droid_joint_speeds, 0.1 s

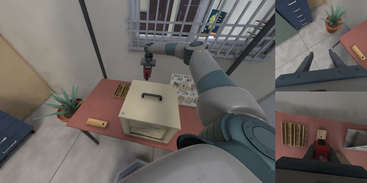R joints 93 45 -108 61 -80 77 56, 726 -462 242, 0 0 -100, -65 -76 0, 42. L joints 106 89 -98 137 -108 88 72, 460 484 374, 38 18 -91, 42 -91 0, 69. Torso joints 769. Base. Camera 124 -38 777, 61 -33 -72, -47 -88 0

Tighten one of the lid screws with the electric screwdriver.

[0.40, 0.15, 0.06, 0.55, 0.00, 0.34, 0.39, 0.75, 0.00, 0.00, 0.00, 0.00, 0.00, 0.00, 0.00, 0.46, 0.000, 0.000, 0.000, 0.00]
